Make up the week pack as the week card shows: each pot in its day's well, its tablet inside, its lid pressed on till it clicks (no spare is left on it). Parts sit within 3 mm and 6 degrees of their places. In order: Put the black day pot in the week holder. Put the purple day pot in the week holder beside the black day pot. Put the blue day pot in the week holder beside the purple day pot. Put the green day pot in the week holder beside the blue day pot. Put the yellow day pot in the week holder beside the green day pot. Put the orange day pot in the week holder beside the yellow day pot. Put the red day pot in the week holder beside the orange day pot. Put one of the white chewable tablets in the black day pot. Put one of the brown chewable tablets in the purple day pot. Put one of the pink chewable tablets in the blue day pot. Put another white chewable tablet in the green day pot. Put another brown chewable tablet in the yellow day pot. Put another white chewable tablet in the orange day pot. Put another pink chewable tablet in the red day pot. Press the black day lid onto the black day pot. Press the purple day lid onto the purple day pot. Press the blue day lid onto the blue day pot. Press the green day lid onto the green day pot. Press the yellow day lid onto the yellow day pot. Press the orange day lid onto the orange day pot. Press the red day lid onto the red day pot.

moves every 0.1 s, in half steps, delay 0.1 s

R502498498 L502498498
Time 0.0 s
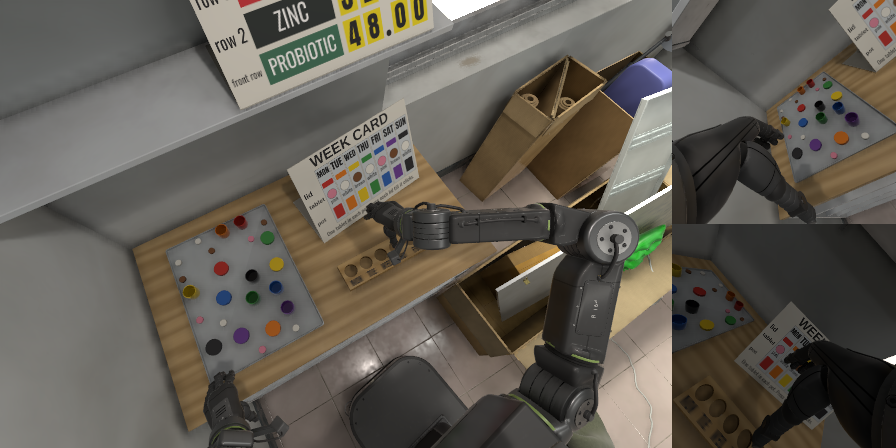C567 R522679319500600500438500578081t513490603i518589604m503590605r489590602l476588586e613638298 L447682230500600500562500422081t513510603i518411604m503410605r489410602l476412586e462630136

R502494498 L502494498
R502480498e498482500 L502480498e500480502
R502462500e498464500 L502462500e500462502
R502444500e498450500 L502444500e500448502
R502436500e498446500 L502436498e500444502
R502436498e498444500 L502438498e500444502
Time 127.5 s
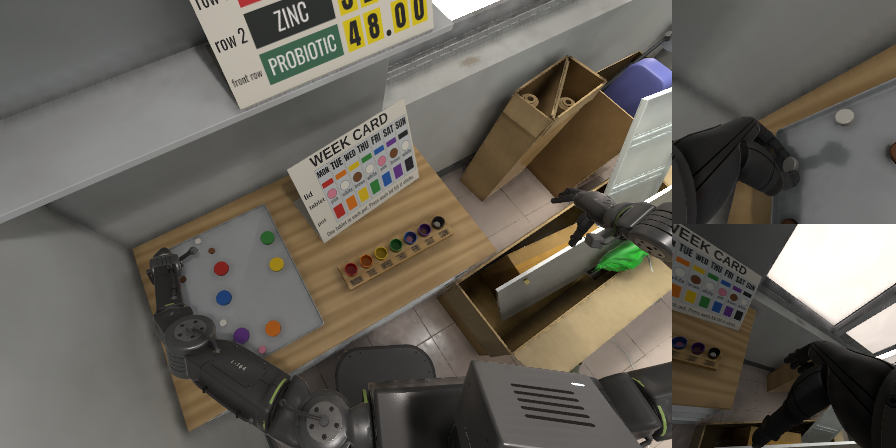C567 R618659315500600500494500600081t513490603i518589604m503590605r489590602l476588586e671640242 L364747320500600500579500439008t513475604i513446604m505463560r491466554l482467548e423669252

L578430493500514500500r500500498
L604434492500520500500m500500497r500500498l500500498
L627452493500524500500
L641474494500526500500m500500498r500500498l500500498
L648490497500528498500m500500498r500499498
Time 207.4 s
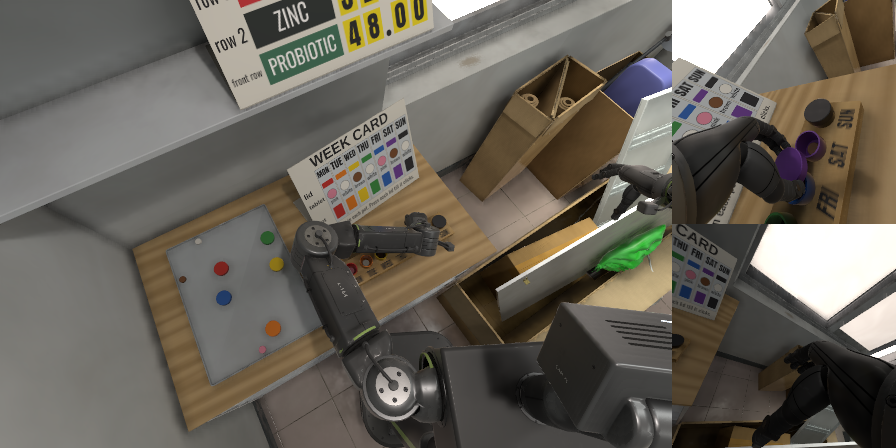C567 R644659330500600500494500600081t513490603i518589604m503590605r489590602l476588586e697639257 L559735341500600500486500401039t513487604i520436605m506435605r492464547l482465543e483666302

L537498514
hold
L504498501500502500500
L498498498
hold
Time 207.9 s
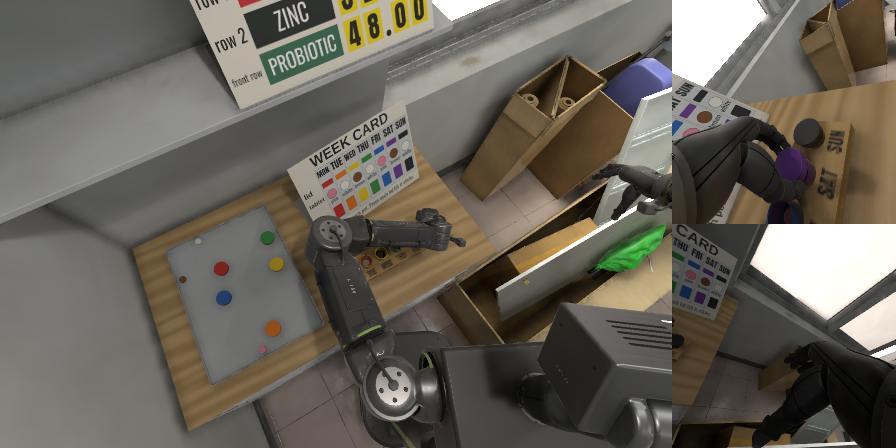C567 R644659330500600500494500600081t513490603i518589604m503590605r489590602l476588586e698639257 L566735343500600500483500401039t513487604i520436605m506435605r492464547l482465543e491666306

hold
L498500498t501474494i500511499m499514496r500500501
L498504500t503461486i499518496m499521492
L498508500t503460485i498519496m499522492
L498510498t503459484i498520495m499523491r500499500
L498512498
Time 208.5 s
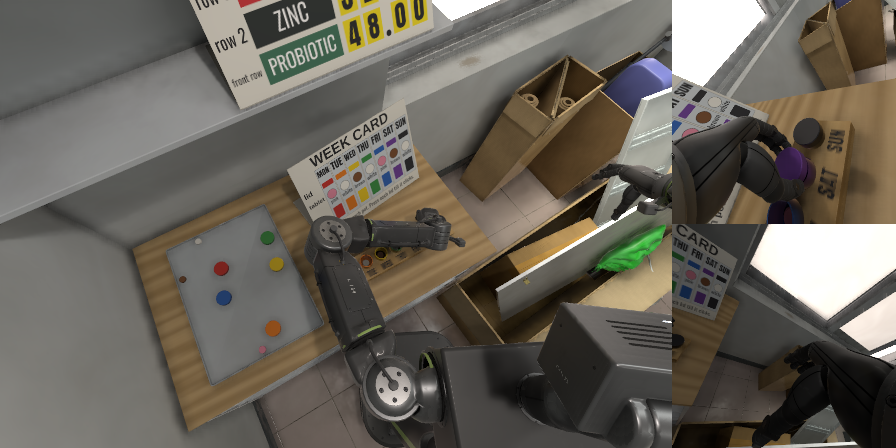C567 R644659330500600500494500600081t513490603i518589604m503590605r489590602l476588586e698639257 L565736344500600500483500401038t513486604i521437605m505435605r492464548l482465543e491667306

L497514496t504459483
L498514498i497519495
L498514498
L498512498
L498514498
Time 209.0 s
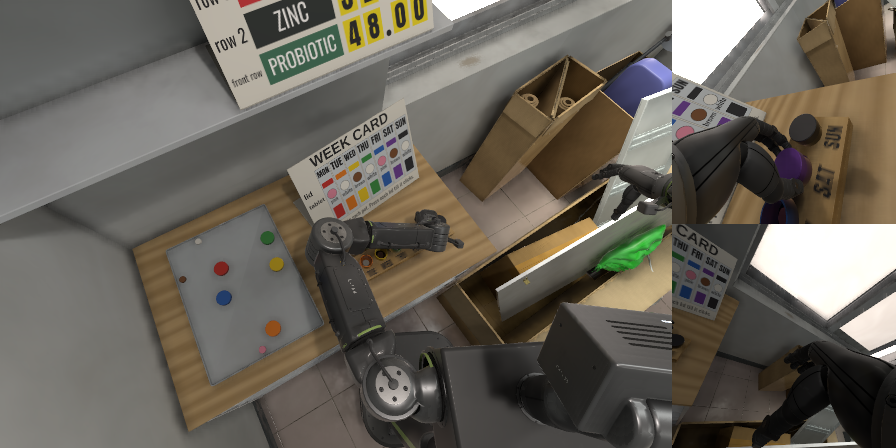C567 R644659330500600500494500600081t513490603i518589604m503590605r489590602l476588586e698639257 L565739344500600500483500401037t512486604i520437605m504435605r492464547l482465543e491669305

L498516498
L498520498
L498522498
L498522498
Li498520494m501522493r500500499
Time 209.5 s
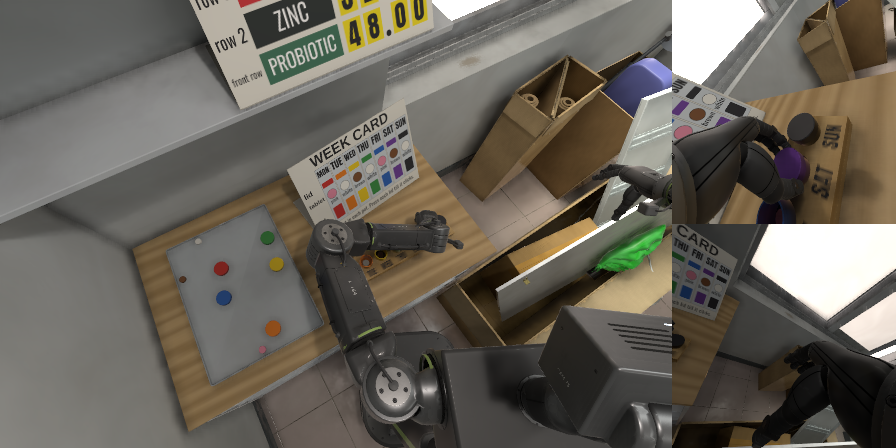C567 R644659330500600500494500600081t513490603i518589604m503590605r489590602l476588586e697639257 L566740344500600500483500401037t512486604i520437605m503436604r492464547l482465543e491670305

hold
L498500500500500500500
L498500498
hold
R498498498
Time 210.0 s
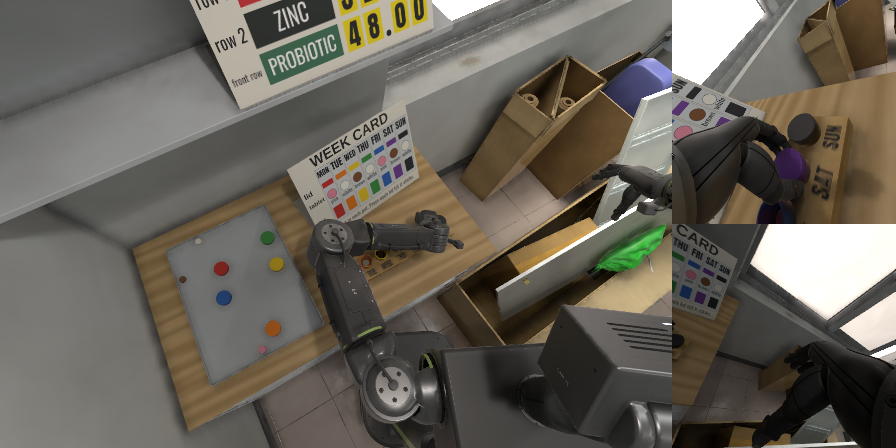C567 R644659330500600500494500600081t513490603i518589604m503590605r489590602l476588586e697639257 L566739344500600500483500401037t512487604i520438605m505437605r492464547l482465543e491670305

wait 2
L495502497t503465489i498516496m500517494
Lt501486498i499506499m500507499
Lt500501500i500499500m500500501
Lt500501500i500499500m500499500
L497498496t500501500i500499500m500498500
L495490495t500501500i500498500
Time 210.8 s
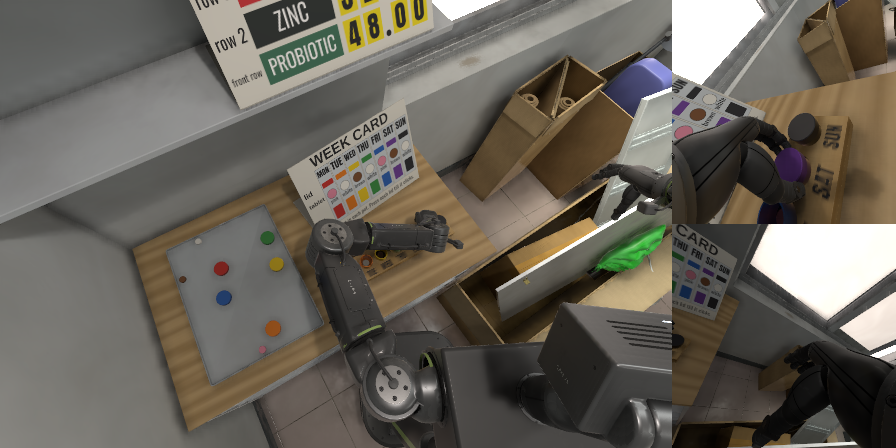C567 R644659330500600500494500600081t513490603i518589604m503590605r489590602l476588586e698639257 L565739344500600500483500401042t512490604i521436605m505434605r492464547l482465543e491670305

L478468492500496500500t500505500i500495500m500496500r500500501l500500501
L457450485500492500500t500509500i499489500m500489500r500501504l500500502
L429454476500486500500t500510500i499487500m500487500r500501503l500501502
L405472467500484500500t500506500i499492500m500492500r500502505l501502505e425476464
L388490460498480500500i500497500m500498500r500500503e415484452
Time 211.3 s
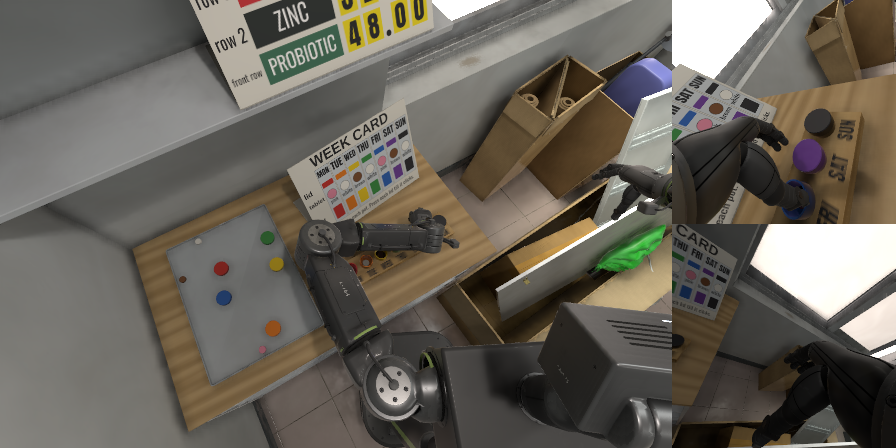C567 R644659330500600500494500600081t513490603i518589604m503590605r489590602l476588586e698639257 L558733341500600501488501401063t512499605i520423605m505423605r492465550l482466545e485666303

L375496456498478500500r499499503l500500503e406484439
L369500455498476500500r500500502l500500502e402492425
L366500454500476500500t500499500e405488417
L366500454500476500500
L366500454500476500500r500501501
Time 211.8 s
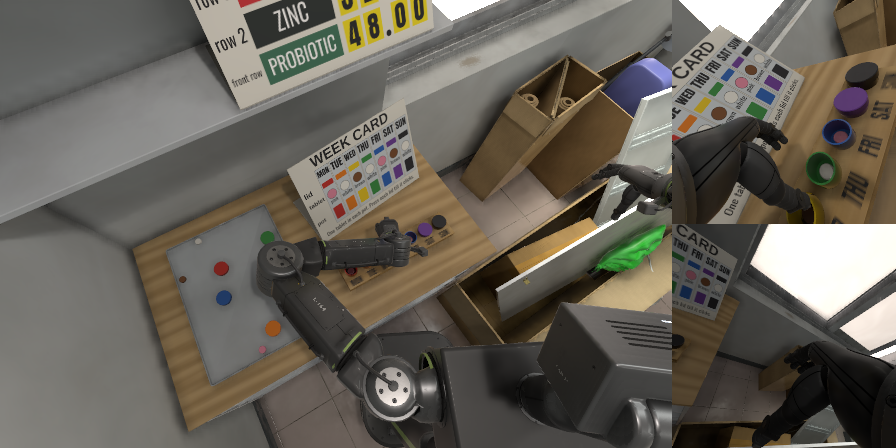C567 R644659330500600500494500600081t513490603i518589604m503590605r489590602l476588586e698639257 L532732333500600501504501400065t512499605i520422605m505422606r492465554l482467549e465664290

L366500454498474500500
L366500454498474500500
L366500454498476500500r500500501
L366500454500476502500
L368500453500476502500
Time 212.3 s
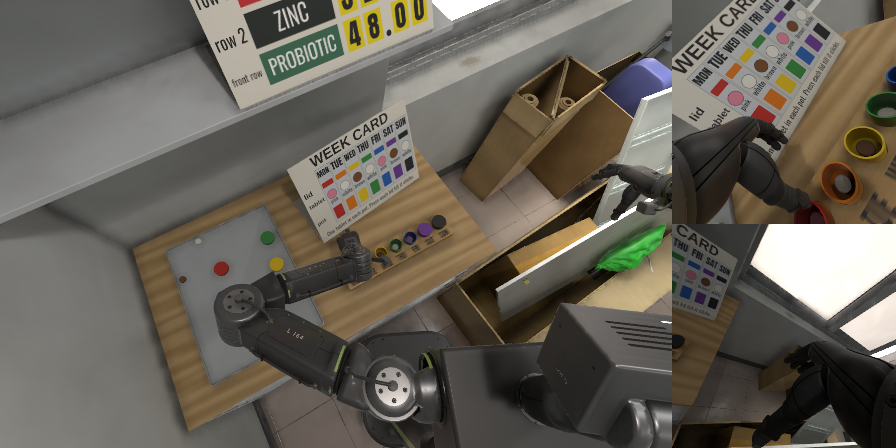C567 R644659330500600500494500600081t513490603i518589604m503590605r489590602l476588586e698639257 L504732323501600500521500402064t512499605i520422605m505422606r492466555l482467550e449661266

L368500453500476502500
L369500455500476500500
L369500455500476500500
L369498455500476500500
L368498453500476500500e503486396
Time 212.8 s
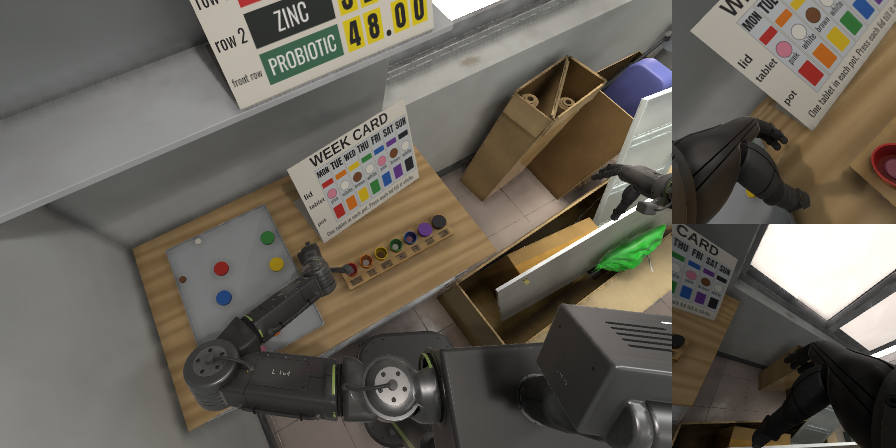C567 R644659330500600500494500600081t513490603i518589604m503590605r489590602l476588586e698639257 L477732314501600500538500407064t512499605i520422605m505422606r492466556l482467550e442658240

L368498453500474502500e508490403
L368498453500474502500e510494415
L369500455500476502500e512494427
L368500453498476500500e512494439
L369500455500476500500e512494449
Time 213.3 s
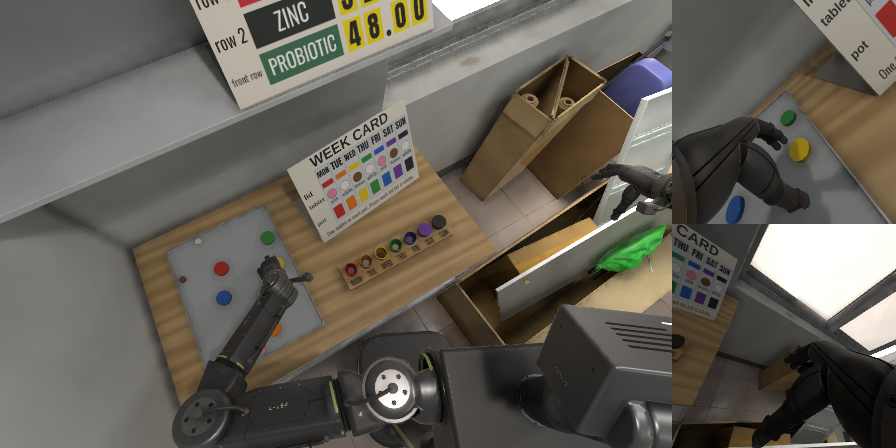C567 R644659330500600500494500600081t513490603i518589604m503590605r489590602l476588586e697639257 L449732305500600500554500416064t512499605i520422605m505422606r492466556l482467550e443656220

L369502455500476500500e509494460
L368514453500476502500
L369528455500476502500
L377538456500476502500
L388544460500478502500
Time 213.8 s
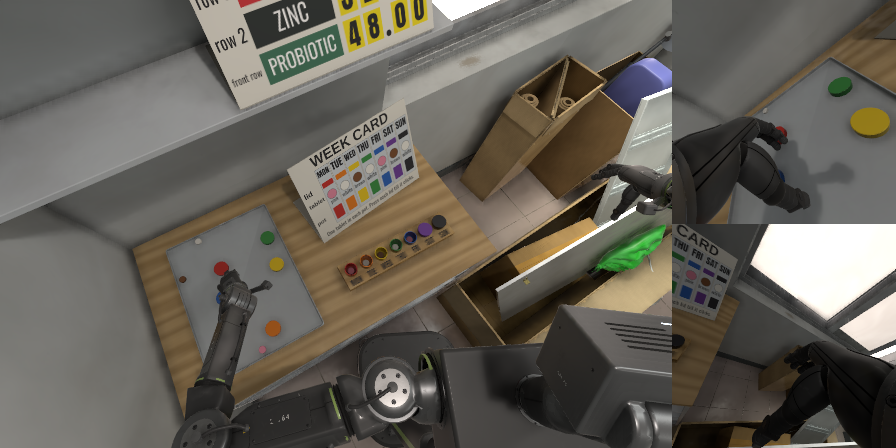C567 R644659330500600500494500600081t513490603i518589604m503590605r489590602l476588586e697639257 L421735296501600500567500426064t512499605i520422605m505422606r492466556l482467550e445654213

L411546468500484502500
L435544476500488502500
L463530486
hold
L495504497
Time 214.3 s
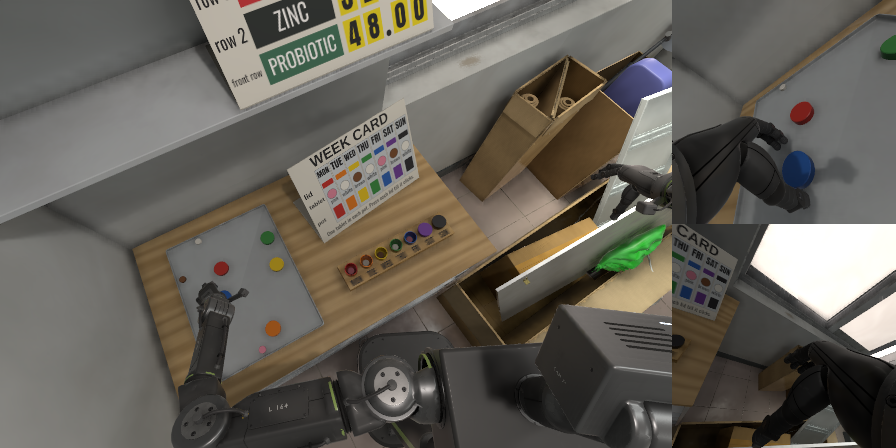C567 R644659330500600500494500600081t513490603i518589604m503590605r489590602l476588586e697639257 L406744291501600500574500433064t512499605i520422605m505422606r492466556l482467550e443655218

hold
hold
hold
L504510499t500495500i500506500m500505500
L506520501t500489500i500511500m500511500
L506522501t500488500i500512500m500512500
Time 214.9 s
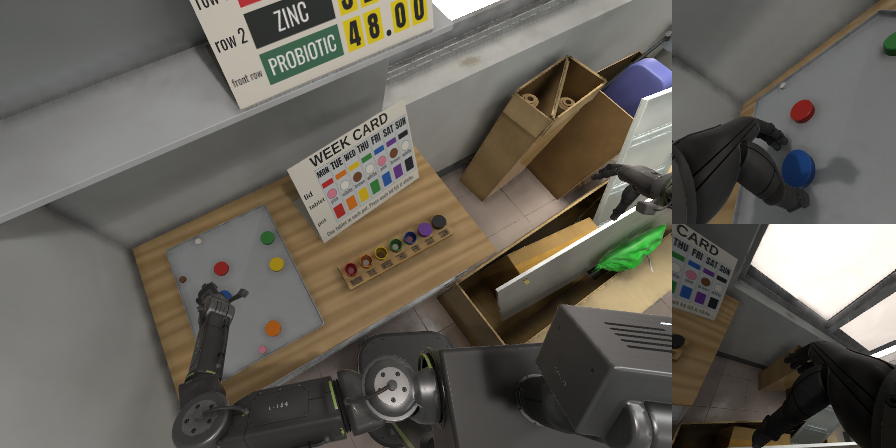C567 R644659330500600500494500600081t513490603i518589604m503590605r489590602l476588586e697639257 L405745291500600500574500433059t512497605i520425605m505425606r492466556l482467550e443655219

L504516501t500489500i500512500m500512500
Lt500490500i500511500m500511500
L502504498t501500500i500501500m500501500
Lt501493499i499501499m500502498r500500499l500500499
Lt502486498i499503499m500504498r500500497l500500498
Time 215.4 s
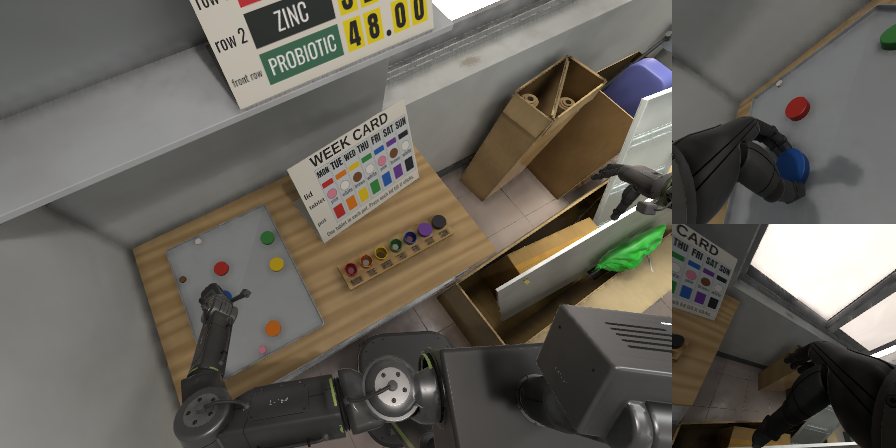C567 R644659330500600500494500600081t513490603i518589604m503590605r489590602l476588586e697639257 L406748291500600500574500433042t512489605i521436606m505435606r492466556l482467550e443656221

Lt501484498i499506499m500506498l501500498
L500500498t501484497i499508499m500508498l501499498
L500494498i499509499m500509498r500500498l501499498
L504484499r500500498
L519462505500502500500r500500498l500500498
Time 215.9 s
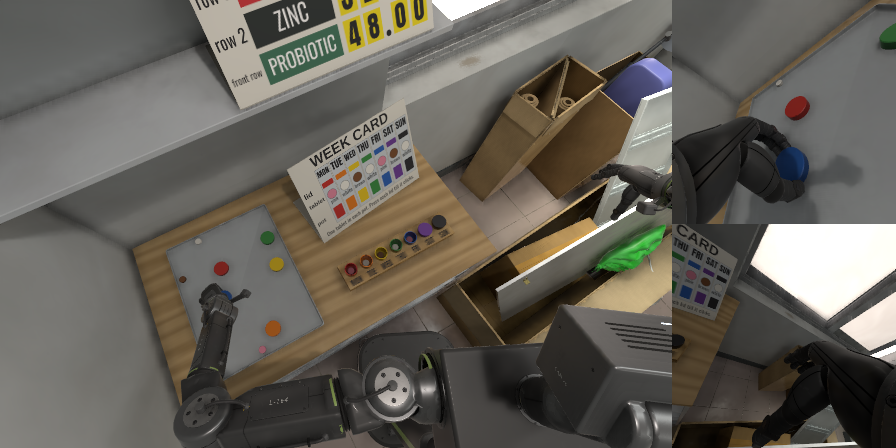C567 R644659330500600500494500600081t513490603i518589604m503590605r489590602l476588586e697639257 L406748291500600500574500433039t513487604i520436605m505435605r492466552l483466547e443656221

L542442511500508500500e509494460
L570432519500514500500i499508499m500508499r500500498l500500498
L593434525500518500500
L611454532500522500500
L622476536500524500500r500499498l500499499
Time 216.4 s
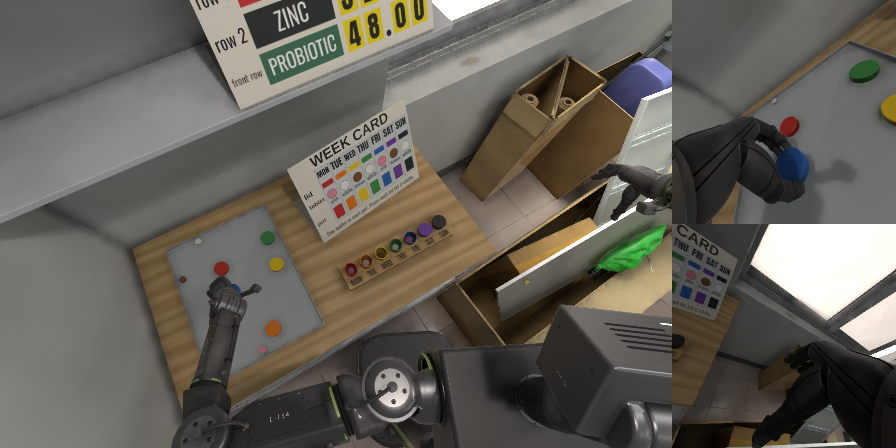C567 R644659330500600500494500600081t513490603i518589604m503590605r489590602l476588586e697639257 L418736295500600500569500428039t513488604i520436605m505435606r492466549l482466544e444655214

L628492539500526498500
L633498540500526498500
L632498538500526498500
L632498538500526498500r499499499l500499499
L632500538500526498500
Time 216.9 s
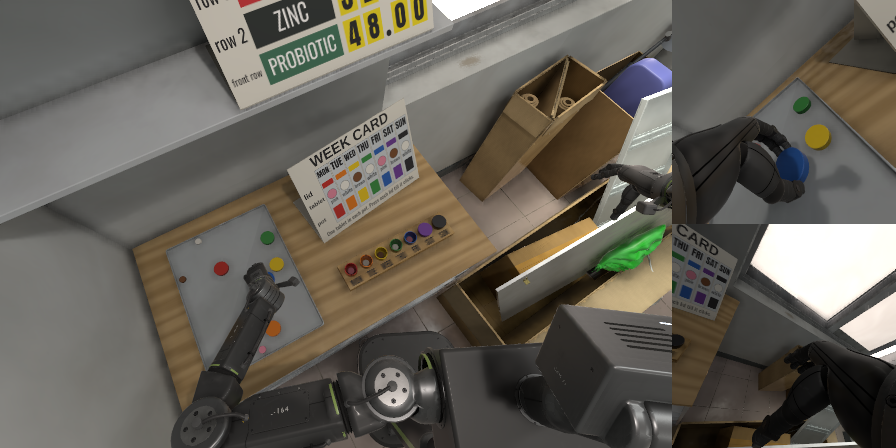C567 R644659330500600500494500600081t513490603i518589604m503590605r489590602l476588586e697639257 L444734303500600500555500417039t513488604i520436605m505435606r492465548l482465543e444655217

L632500538500526500500
L632500536500526500500
L632498536502526500500
L632498536502526498500
L632498538500528498500e507514610
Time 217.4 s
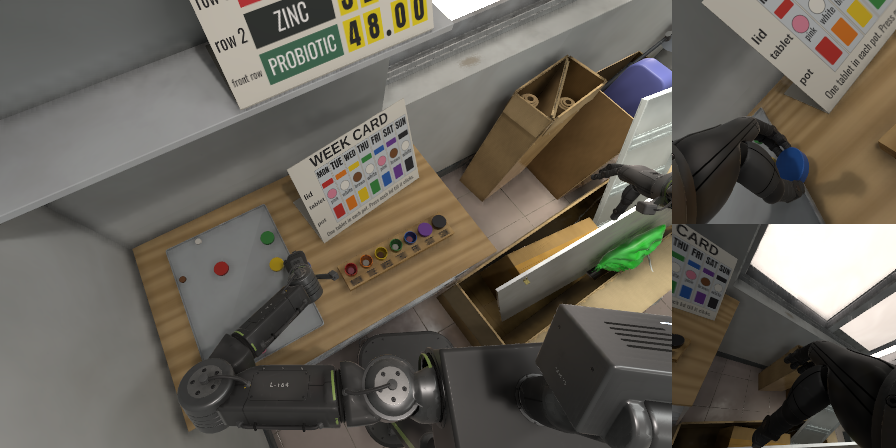C567 R644659330500600500494500600081t513490603i518589604m503590605r489590602l476588586e697639257 L472734312499600500538500408039t513488604i520436605m505435606r491464547l482464543e442657232

L632498538500526498500e514510619
L630498539500526500500e523508626
L630498539500526500500e534510628
L630498537500526500500e541510625
L630498537502526498500e553514621
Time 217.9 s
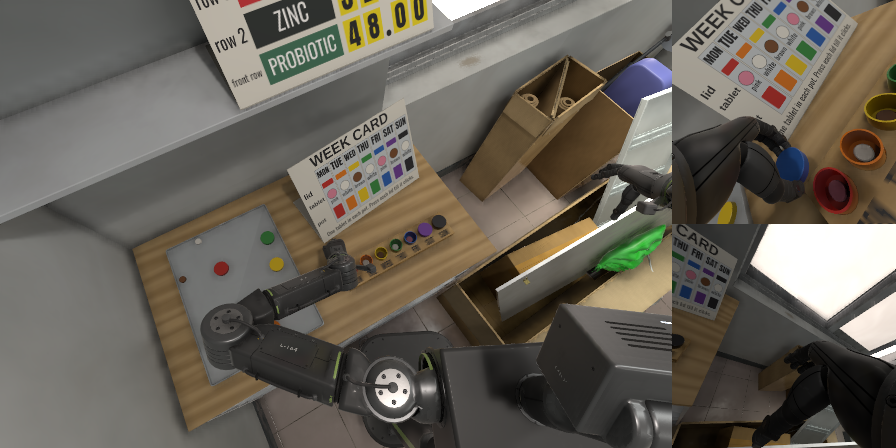C567 R644659330500600500494500600081t513490603i518589604m503590605r489590602l476588586e697639257 L499735320499600500520500402039t513488604i520436605m505435606r491464547l482464543e445660257

L630498537502526498500e562514617
L630498539500526498500e570516612
L632498538500526500500e580512610
L632498538500526500500e584512601
L630498537502526500500e589508592
